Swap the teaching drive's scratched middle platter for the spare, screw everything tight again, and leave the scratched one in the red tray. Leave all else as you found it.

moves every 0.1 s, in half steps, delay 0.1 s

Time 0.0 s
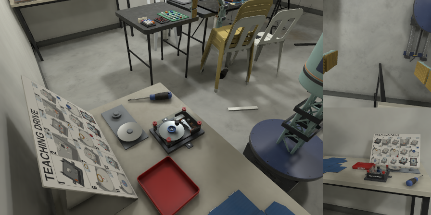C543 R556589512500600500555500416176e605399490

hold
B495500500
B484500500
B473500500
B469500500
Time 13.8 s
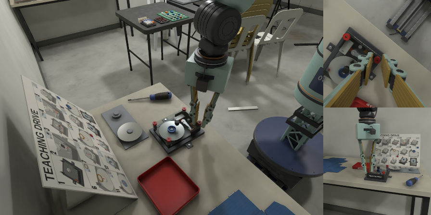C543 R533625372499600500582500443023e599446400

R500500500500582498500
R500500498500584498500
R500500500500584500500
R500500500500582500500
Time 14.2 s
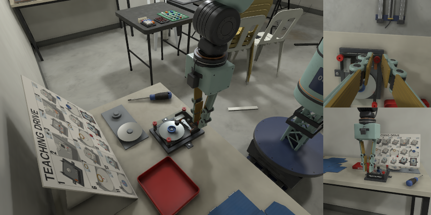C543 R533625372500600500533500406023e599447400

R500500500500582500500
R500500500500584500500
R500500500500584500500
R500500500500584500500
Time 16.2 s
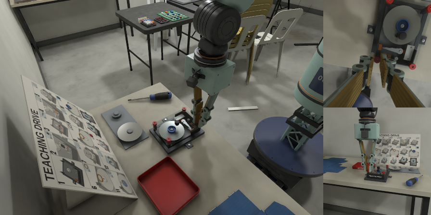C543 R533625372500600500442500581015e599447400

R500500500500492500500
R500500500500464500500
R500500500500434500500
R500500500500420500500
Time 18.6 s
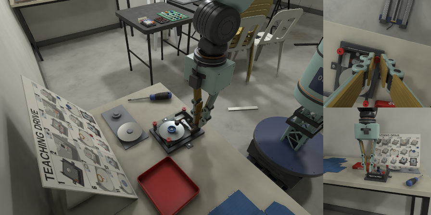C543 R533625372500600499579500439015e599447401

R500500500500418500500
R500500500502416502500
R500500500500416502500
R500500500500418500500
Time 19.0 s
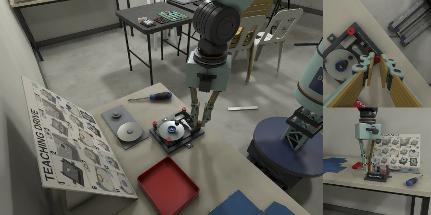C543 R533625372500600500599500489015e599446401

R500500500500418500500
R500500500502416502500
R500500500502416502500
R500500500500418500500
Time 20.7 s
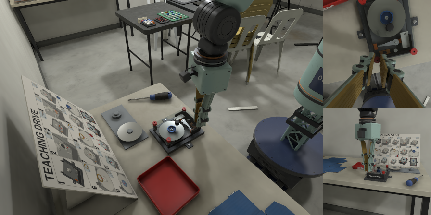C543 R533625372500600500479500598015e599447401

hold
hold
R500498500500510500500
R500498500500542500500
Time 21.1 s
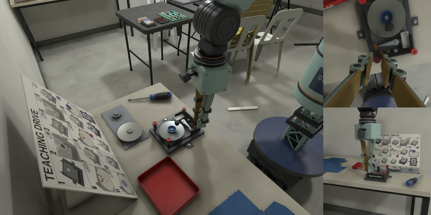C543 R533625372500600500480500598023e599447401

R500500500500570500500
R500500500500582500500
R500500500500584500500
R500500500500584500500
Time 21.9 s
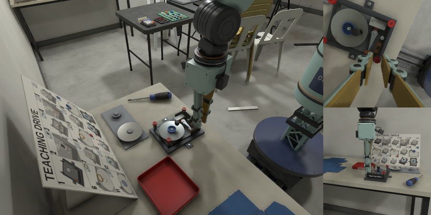C543 R533625372500600500584500554023e599446400

R500500500500582500500
R500500500500584500500
R500500500500584500500
R500500500500582500500
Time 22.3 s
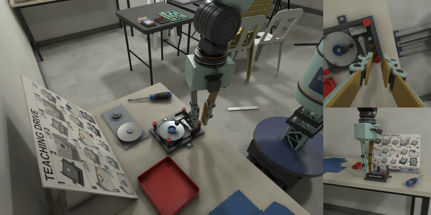C543 R533625372500600500600500502023e599447400

R500500500500582500500
R500500500498584500500
R500500500498584500500
R500500500500584500500
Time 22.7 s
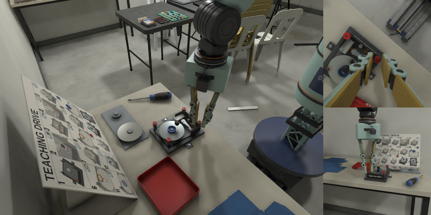C543 R533625372500600500583500444023e599446401

R500500500500584500500
R500500500500582500500
R500498500500582500500
R500500498500582500500
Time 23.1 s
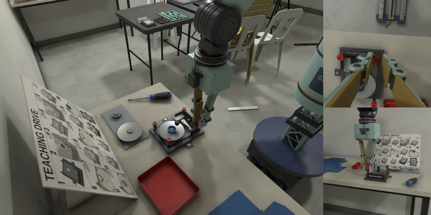C543 R533625372499600500535500406023e599446400

R500500500500584500500
R500500500498584500500
R500500500498582500500
R500500500500582500500
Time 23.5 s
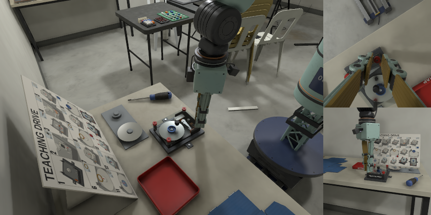C543 R533625372499600500467499406023e599446401

R500500500500584500500
R500500500500584500500
R500500500500584500500
R500500500500582500500
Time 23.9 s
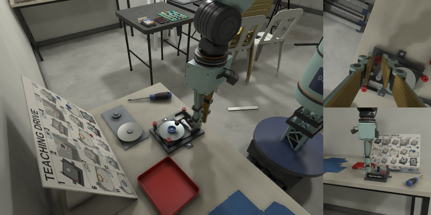C543 R533625372499600500423500437023e599446400

R500500500498582500500
R500500500498584500500
R500500500500584500500
R500500500500584500500
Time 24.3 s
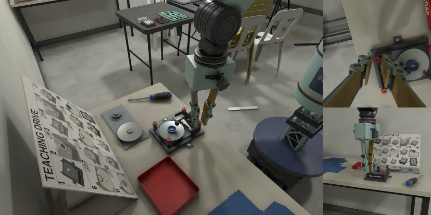C543 R533625372499600500400499494023e599446400

R500500500500582500500
R500500500500582500500
R500500500500584500500
R500500500500584500500
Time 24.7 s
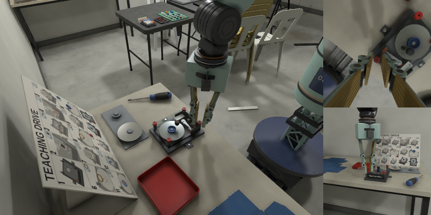C543 R533625372500600500415500552023e599446400

R500500500498568500485
R500500500498534500500
hold
R500500500500500500500
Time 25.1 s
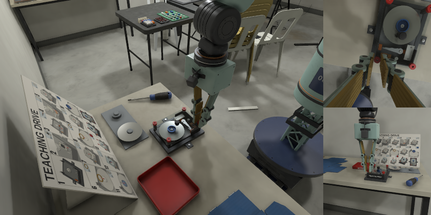C543 R533625372500600499441500581015e599446401

hold
hold
R500500500500484500500
R500500500502452500500
R500500500502426500500
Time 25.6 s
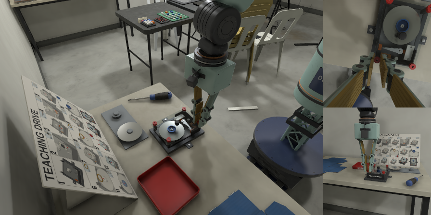C543 R533625372500600499434500576015e599446401

R500500500500416500500
R500500500500416500500
R500500500500418500500
R500500500502418500500
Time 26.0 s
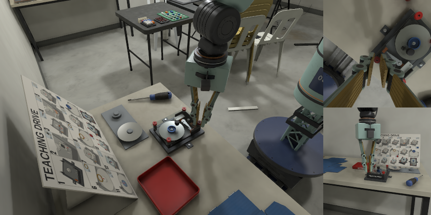C543 R533625372500600500403500524015e599447401

R500500500500416500500
R500500500500416500500
R500500500500418500500
R500500500500418500500
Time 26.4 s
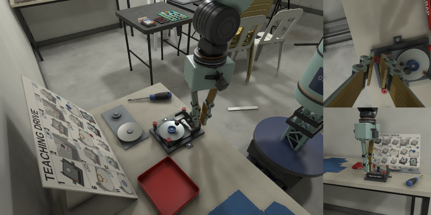C543 R533625372500600500410500456015e599447401

R500500500500416502500
R500500500500416502500
R500500500502416500500
R500500500500416500500
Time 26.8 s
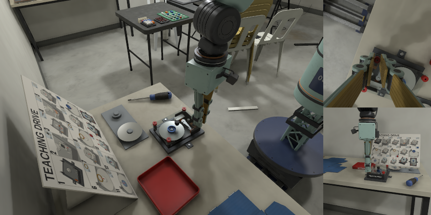C543 R533625372499600500446499416015e599446400

R500500500500418500500
R500500500500418500500
R500500500502416500500
R500500500500416500500
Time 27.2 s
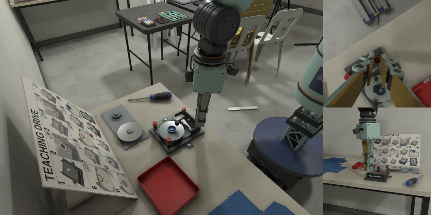C543 R533625372500600499504499400015e599447401

R500500500500416502500
R500500500500416502500
R500500500502418500500
R500500500502418500500
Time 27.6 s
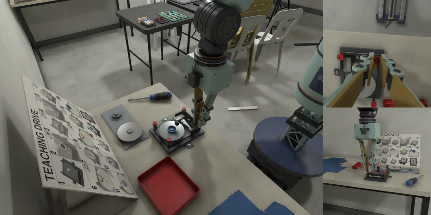C543 R533625372500600499568500426015e599446401

R500500500502416500500
R500500500500416502500
R500500500500418500500
R500500500500418500500
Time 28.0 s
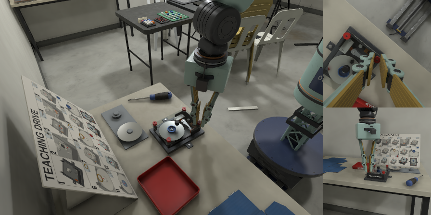C543 R533625372500600500598500479015e599447401

R500500500500416500500
R500500500500416500500
R500500500500416502500
R500500500500418500500
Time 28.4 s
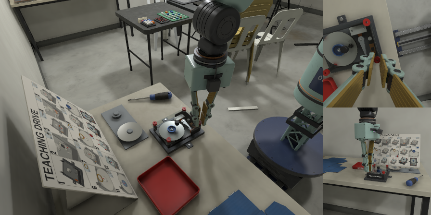C543 R533625372500600500594500533015e599446401

R500500500500418500500
R500500500500416500500
R500500500500416502500
R500500500500418502500
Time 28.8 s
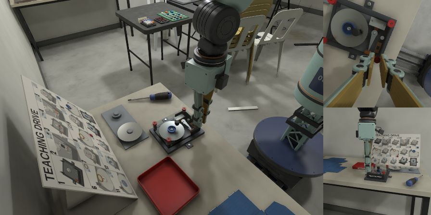C543 R533625372500600500551500586015e599446401

R500500500500418500500
R500500500500416500500
R500500500500416500500
R500500500502438500500
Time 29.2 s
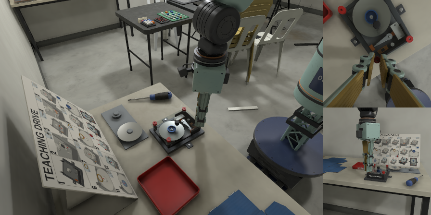C543 R533625372500600499499501600015e599446401

R500500500500472500500
hold
hold
R500500500500500500510
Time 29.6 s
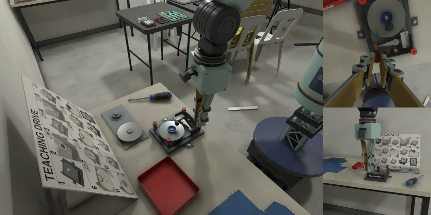C543 R533625372500600500479500598015e599446401

R500500500500500500508
hold
hold
hold
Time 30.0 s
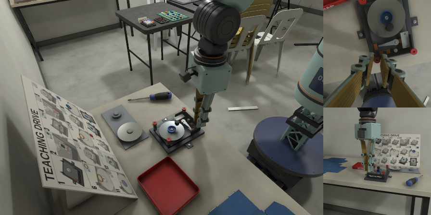C543 R533625372500600500479500598023e599446401

R500500500500522500500
R500500500500556500500
R500500500500578500500
R500500500500582500500
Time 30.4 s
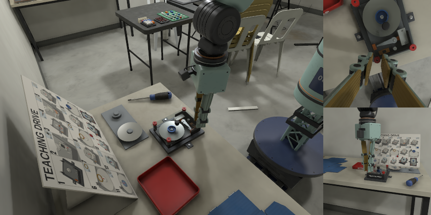C543 R533625372500600500506500600023e599446401

R500500500500582500500
R500500500500584500500
R500500500500584500500
R500500500500582500500
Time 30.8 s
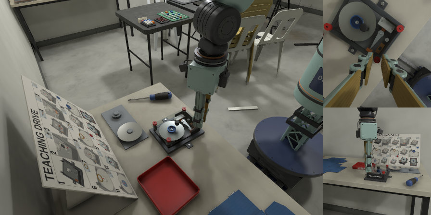C543 R533625372500600500568500573023e599446400

R500500500500582500500
R500500500500584500500
R500500500500584500500
R500500500500584500500
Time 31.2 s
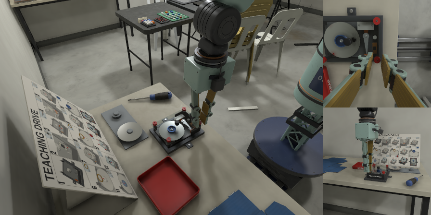C543 R533625372500600500596500527023e599446400

R500500500500582500500
R500500500500582500500
R500500500498584500500
R500500500498584500500
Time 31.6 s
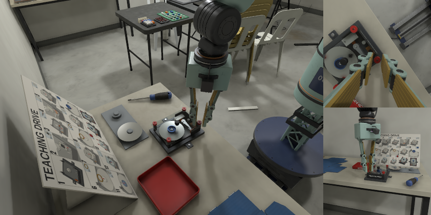C543 R533625372500600500594500466023e599446400

R500500500500584500500
R500500500500582500500
R500500500500582500500
R500500500500584500500
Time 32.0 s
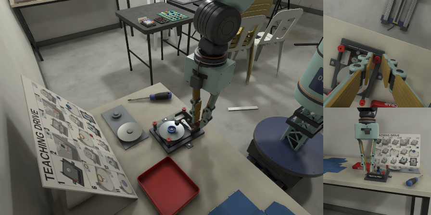C543 R533625372499600500557500418023e599446400

R500500498500584500500
R500500500500582500500
R500498500498582500500
R500500500498584500500
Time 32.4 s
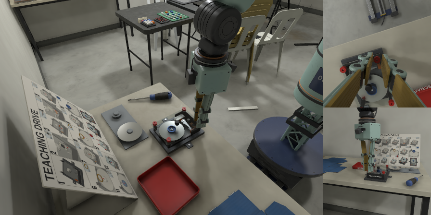C543 R533625372499600500491500400023e599446400

R500500500500584500500
R500500500500582500500
R500500500500582500500
R500500502500584500500
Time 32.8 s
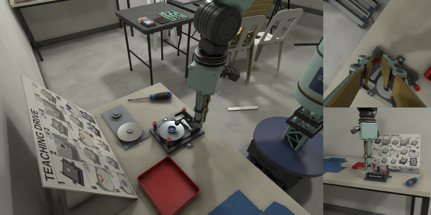C543 R533625372499600500441500419023e599446400

R500500500500584500500
R500500500498582500500
R500500500498582500500
R500500500500584500500
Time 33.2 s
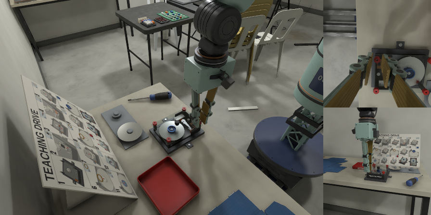C543 R533625372499600500403499476023e599446401

R500500500500584500500
R500500500500582500500
R500500500500582500500
R500500498500584500500
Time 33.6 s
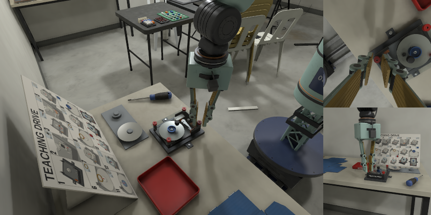C543 R533625372499600500404499530023e599446400

R500500500500584500500
R500500500498580500485
R500500500498556500500
hold
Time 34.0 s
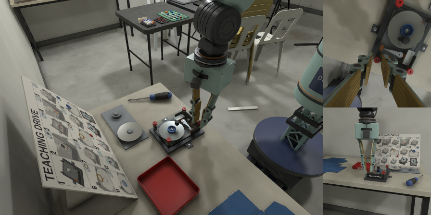C543 R533625372500600500438500578021e599446401

R500500500
hold
R500500500500472500500
R500500500500438500500
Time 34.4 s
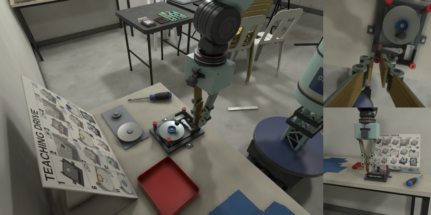C543 R533625372500600499435500576015e599446401

R500500500502420500500
R500500500502418500500
R500500500500416500500
R500500500500416500500
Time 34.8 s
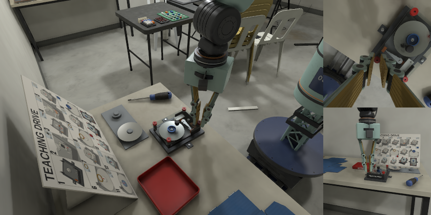C543 R533625372500600500406500533015e599446400

R500500500500416500500
R500500500502418500500
R500500500500418500500
R500500500500416500500
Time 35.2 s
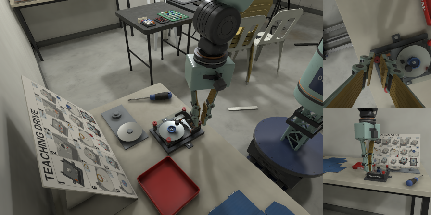C543 R533625372500600500406500465015e599446401

R500500500500416500500
R500500500500416500500
R500500500500416502500
R500500500500418502500
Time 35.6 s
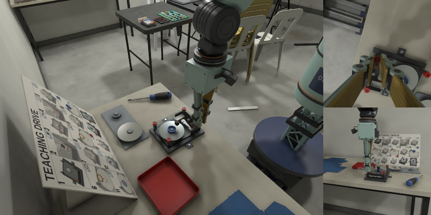C543 R533625372500600500438500421015e599446401

R500500500500418500500
R500500500500416500500
R500500500500416500500
R500500500502416502500
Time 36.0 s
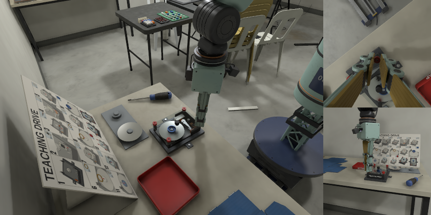C543 R533625372500600500503500400015e599446401

R500500500500418500500
R500500500500418500500
R500500500502416500500
R500500500502416502500
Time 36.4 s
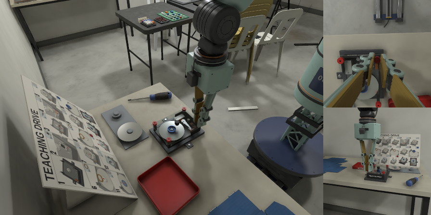C543 R533625372500600500561500421015e599446401

R500500500500418500500
R500500500500418500500
R500500500500416500500
R500500500500416500500
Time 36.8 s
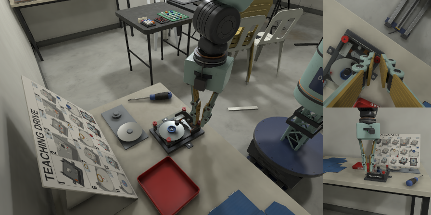C543 R533625372500600500593500463015e599446401

R500500500500416500500
R500500500500416502500
R500500500500418500500
R500500500502418500500
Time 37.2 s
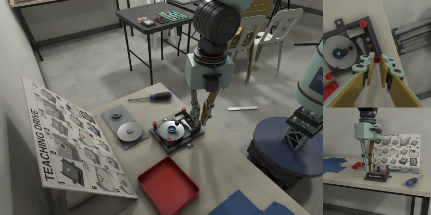C543 R533625372500600499597500524015e599446401

R500500500502416502500
R500500500500416502500
R500500500498418500500
R500500500500418500500
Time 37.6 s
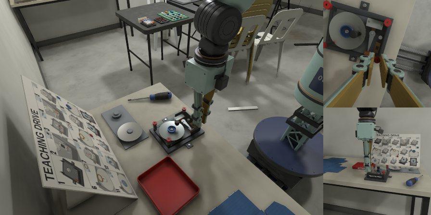C543 R533625372500600500565500576015e599446401

R500500500500416500500
R500500500500416500500
R500500500500418500500
R500500500502422500500
